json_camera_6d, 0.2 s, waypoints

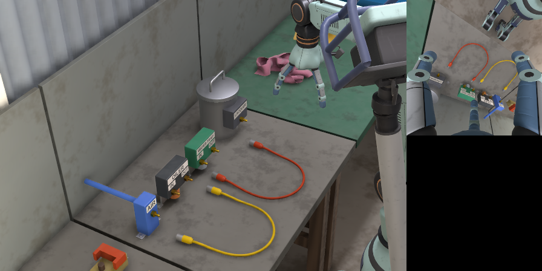R 290 -130 1856, 5 80 59, -52 53 -67, 142, tips 0 -82 147, 71 41 147, -71 41 147. Base. Camera 1347, -5 -80 -60
{"arm": {"position": [0.290, -0.130, 1.856], "rotation": [0.856, 0.273, -0.440, -0.515, 0.530, -0.673], "gripper": 0.142, "thumb": [0.000, -0.082, 0.147], "index": [0.071, 0.041, 0.147], "middle": [-0.071, 0.041, 0.147]}, "base": [0.000, 0.000, 0.000]}

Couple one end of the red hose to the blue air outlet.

{"arm": {"position": [0.292, -0.107, 1.872], "rotation": [0.856, 0.274, -0.439, -0.515, 0.531, -0.673], "gripper": 0.142, "thumb": [0.000, -0.082, 0.147], "index": [0.071, 0.041, 0.147], "middle": [-0.071, 0.041, 0.147]}, "base": [0.000, 0.000, 0.000]}
